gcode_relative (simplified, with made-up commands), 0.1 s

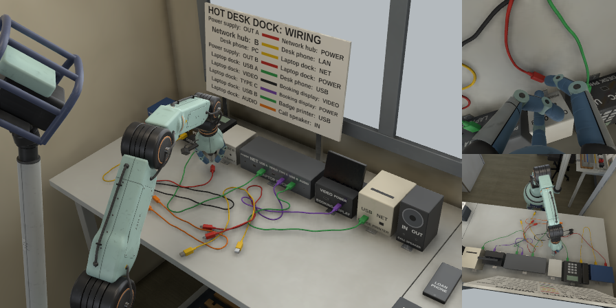R 594 213 40, 17 16 -97, 68 70 23, 29, tips 0 28 102, 17 10 147, -17 10 147. Base. Camera -495 -911 1179, 59 56 -58, 65 -75 -7

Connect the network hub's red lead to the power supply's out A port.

G91 G1 X-0.8 Y-0.5 Z-1.5 A0.0 B0.0 C-0.5 S28.9
